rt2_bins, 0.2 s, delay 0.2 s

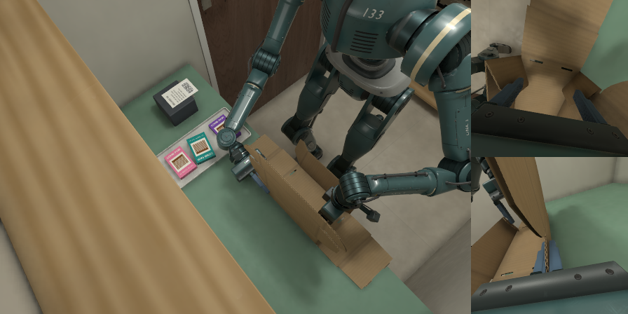R 496 101 48, 1 97 -24, 100 -2 -4, 2. L 418 284 66, 13 -7 -99, 99 6 12, 99. Base. Camera 732 393 1060, -20 -40 -90, -77 63 -10

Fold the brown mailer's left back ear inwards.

0 128 128 127 128 126 128 255 125 133 136 115 120 178 116 128 128 128
